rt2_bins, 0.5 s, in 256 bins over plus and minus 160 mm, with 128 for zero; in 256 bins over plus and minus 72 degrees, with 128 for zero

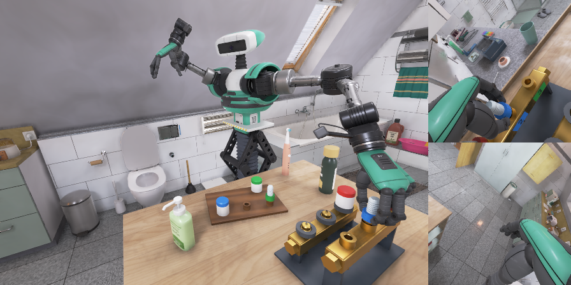R 428 31 1396, 0 0 -100, 100 0 0, 96, tips 15 -12 123, 21 106 124, 4 106 125, -13 107 122, -28 104 102. L 223 806 1076, 0 0 -100, -40 -92 0, 24, tips 15 -26 124, 23 -65 125, 6 -65 125, -10 -43 56, -22 -42 51. Base. Camera 678 972 1393, -41 -85 -34, -89 46 -7

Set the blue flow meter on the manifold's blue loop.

0 128 128 128 128 128 128 0 128 128 128 128 128 128 128 128 128 128 128 128 128 128 128 128 128 127 128 129 55 230 128 128 128 128 128 128 128 128 128 128 128 128 128 128 128 128 128 128
